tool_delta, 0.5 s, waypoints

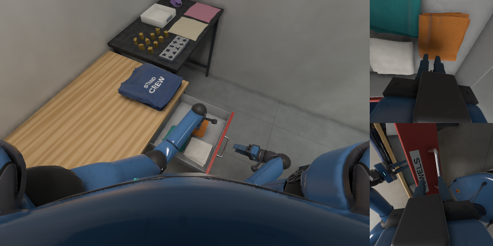R 305 812 248, -70 55 46, 49 83 -26, 34. L 86 815 396, 7 99 11, 45 -13 88, 17. Base. Head 0 63. Camera 1567, 0 89 46, 100 0 0

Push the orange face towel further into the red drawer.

R500500500 L523523532486502500491 B500500500
